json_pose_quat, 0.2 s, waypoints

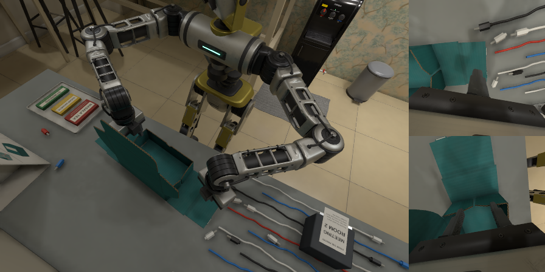R 467 -75 931, -1 0 -100, -100 2 1, 60. L 473 273 936, -1 0 -100, 34 94 -1, 0. Base. Camera 684 328 1579, -49 -26 -83, -57 82 8
{"right": {"position": [0.467, -0.075, 0.931], "rotation": [0.002, 0.699, -0.715, -0.003], "gripper": 0.060}, "left": {"position": [0.473, 0.273, 0.936], "rotation": [0.007, -0.171, -0.985, 0.002], "gripper": 0.000}, "base": [0.000, 0.000, 0.000]}

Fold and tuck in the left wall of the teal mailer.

{"right": {"position": [0.469, -0.076, 0.919], "rotation": [0.002, 0.698, -0.716, -0.002]}, "left": {"position": [0.492, 0.306, 0.916], "rotation": [0.002, -0.058, -0.998, -0.001]}}
